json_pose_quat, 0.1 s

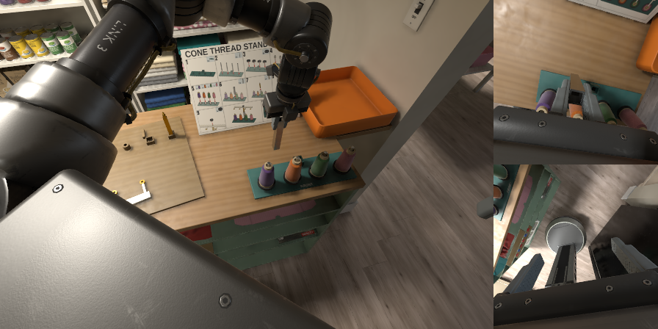R 362 -221 1269, 0 0 -100, 0 -100 0, 110. L 589 193 1046, 14 15 -98, 70 -72 -1, 20. Base. Head 29 54. Camera 114 36 1524, 51 29 -81, 49 -87 0
{"right": {"position": [0.362, -0.221, 1.269], "rotation": [0.000, -1.000, 0.000, 0.000], "gripper": 0.110}, "left": {"position": [0.589, 0.193, 1.046], "rotation": [0.042, -0.922, -0.373, -0.095], "gripper": 0.020}, "base": [0.000, 0.000, 0.000], "head": [0.511, 0.946]}

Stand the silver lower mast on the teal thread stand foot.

{"right": {"position": [0.362, -0.222, 1.269], "rotation": [0.001, -1.000, 0.000, -0.001]}, "left": {"position": [0.607, 0.139, 1.034], "rotation": [0.041, -0.924, -0.367, -0.100], "gripper": 0.000}}
